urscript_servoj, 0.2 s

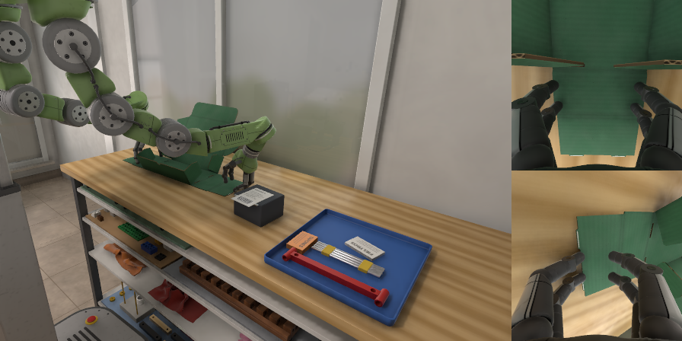R joints 24 22 28 45 75 -133 -61, 557 -291 25, 0 46 -89, 0 89 46, 34, tips 18 -25 146, 18 25 147, -18 26 147, -18 -26 147. L joints 6 4 52 40 55 -121 37, 557 190 22, 0 -24 -97, -100 0 0, 110, tips 19 63 146, 18 -64 146, -18 -63 147, -18 64 147. Torso joints 731. Base. Camera -317 -994 508, 77 53 -36, 58 -81 3
servoj([0.4104, 0.3780, 0.4902, 0.7844, 1.3014, -2.3145, -1.0574]) # right
rq_move(186) # right
set_thumb([0.018, -0.025, 0.146]) # right
set_index([0.018, 0.025, 0.147]) # right
set_middle([-0.018, 0.026, 0.147]) # right
set_ring([-0.018, -0.026, 0.147]) # right
servoj([0.1116, 0.0687, 0.9152, 0.7017, 0.9651, -2.1089, 0.6435]) # left
rq_move(32) # left
set_thumb([0.019, 0.063, 0.146]) # left
set_index([0.018, -0.064, 0.146]) # left
set_middle([-0.018, -0.063, 0.147]) # left
set_ring([-0.018, 0.064, 0.147]) # left
set_torso([0.731])
set_base([0.000, 0.000, 0.0000])

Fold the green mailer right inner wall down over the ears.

servoj([0.4014, 0.3720, 0.4936, 0.7844, 1.3054, -2.3120, -1.0505]) # right
rq_move(181) # right
set_thumb([0.018, -0.027, 0.147]) # right
set_index([0.018, 0.026, 0.146]) # right
set_middle([-0.018, 0.026, 0.146]) # right
set_ring([-0.018, -0.026, 0.146]) # right
servoj([0.1163, 0.0633, 0.8989, 0.7095, 0.9604, -2.0847, 0.6213]) # left
set_index([0.018, -0.063, 0.146]) # left
set_middle([-0.018, -0.065, 0.146]) # left
set_ring([-0.018, 0.059, 0.148]) # left
set_base([0.000, 0.000, 0.0002])
